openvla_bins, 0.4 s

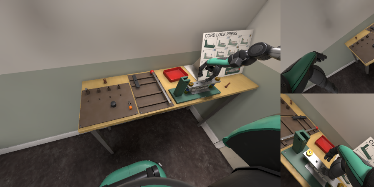R 355 -91 561, -5 63 77, -52 -68 52, 27, tips 15 26 125, 23 67 126, 7 67 126, -10 41 66, -21 39 60. L -425 -7 121, -4 64 77, 31 74 -60, 96, tips 15 12 123, 21 -106 124, 4 -106 125, -13 -107 122, -28 -104 102. Base. Head -18 42. Camera 479, 5 -64 -77

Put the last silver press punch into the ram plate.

63 114 103 127 135 136 71 128 128 128 128 128 128 128 128 128 128 128 128 128 128 128 128 128 128 128 128 128 255 128 128 128 128 128 128 128 128 128 128 128 128 128 128 128 128 128 128 128 128
